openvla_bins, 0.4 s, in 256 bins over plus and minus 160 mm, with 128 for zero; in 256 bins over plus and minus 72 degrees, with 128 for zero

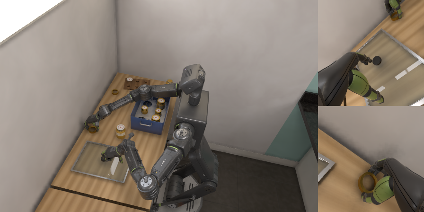R -476 164 1731, -9 73 68, -97 -21 11, 54, tips 15 12 124, 24 81 126, 6 80 126, -10 40 66, -21 39 60. L -280 324 1478, -8 73 68, 95 25 -16, 95, tips 15 9 124, 23 -101 126, 7 -102 125, -10 -40 66, -22 -39 60. Base. Camera 1348, 9 -73 -68

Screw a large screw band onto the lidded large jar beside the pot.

129 124 124 128 128 128 98 130 148 122 127 121 126 128 122 125 128 128 126 129 128 126 129 124 133 128 127 127 254 128 128 128 128 128 128 128 128 128 128 128 128 128 128 128 128 128 128
